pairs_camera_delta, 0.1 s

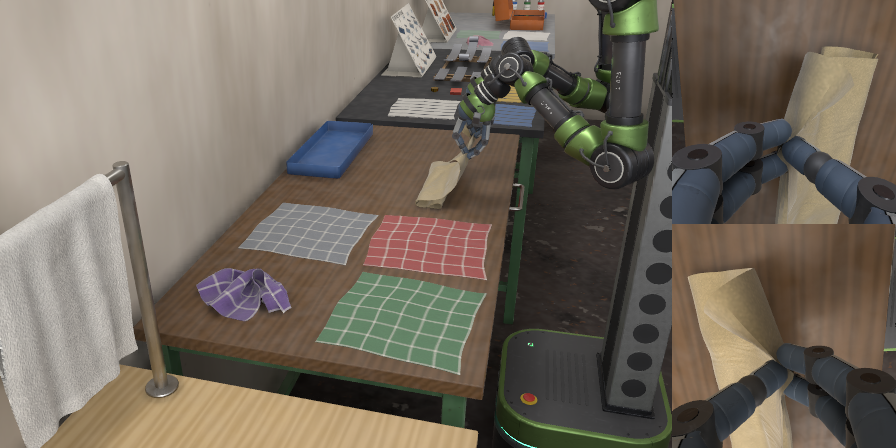R 395 -263 1844, -8 88 47, 95 20 -22, 0, tips 0 -6 146, 12 4 147, -12 5 148. L 347 -190 1701, -8 88 47, -96 -20 21, 0, tips 0 8 145, 12 -4 147, -12 -3 146. Base. Camera 1585, -3 -89 -45

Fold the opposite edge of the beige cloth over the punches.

R: position x=+35 y=+34 z=+6 rotation rx=+0.5 ry=-0.7 rz=+1.5 grip=+1 thumb thumb_x=+0 thumb_y=+25 thumb_z=-15 index index_x=+0 index_y=-19 index_z=-11 middle middle_x=+0 middle_y=-22 middle_z=-11 | L: position x=+35 y=+35 z=+5 rotation rx=+0.5 ry=-0.8 rz=+1.5 grip=+1 thumb thumb_x=+0 thumb_y=-24 thumb_z=-14 index index_x=+0 index_y=+20 index_z=-11 middle middle_x=+0 middle_y=+17 middle_z=-9 | base forward=+0 left=+0 turn_left=+0.0
